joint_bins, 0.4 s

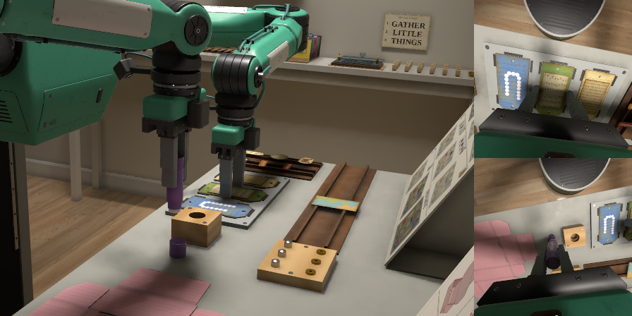R joints 119 56 -115 124 -78 81 -117, 469 -257 116, 0 0 -100, 1 100 0, 23. L joints 91 20 -98 111 88 -82 91, 469 0 19, 0 0 -100, 1 100 0, 57. Torso joints 519. Base. Camera 814 -1004 393, -31 91 -29, 94 33 5

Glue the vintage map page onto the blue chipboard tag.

128 128 128 128 128 128 128 28 129 128 129 128 129 127 128 132 128 128 128 128
